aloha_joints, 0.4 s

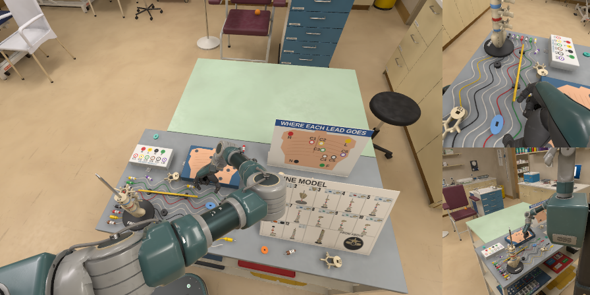R joints 32 71 -63 78 116 -62 -54, 369 -367 85, -47 10 -88, 59 77 -23, 42, tips 15 7 118, 16 86 119, 6 43 74, -10 40 66, -22 39 60. Torso joints 847. Base. Camera -44 -329 969, 56 -15 -82, -33 -94 -5
[0.563, 1.242, -1.102, 1.365, 2.028, -1.088, -0.951, 0.44, 0.015, 0.007, 0.118, 0.016, 0.086, 0.119, 0.006, 0.043, 0.074, -0.010, 0.040, 0.066, -0.022, 0.039, 0.060, 0.847, 0.000, 0.000, 0.000]

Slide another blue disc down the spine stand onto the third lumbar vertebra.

[0.431, 1.169, -1.036, 1.153, 2.269, -1.212, -1.383, 0.44, 0.015, 0.007, 0.118, 0.016, 0.086, 0.119, 0.006, 0.043, 0.074, -0.010, 0.040, 0.066, -0.021, 0.039, 0.060, 0.847, 0.000, 0.000, 0.000]
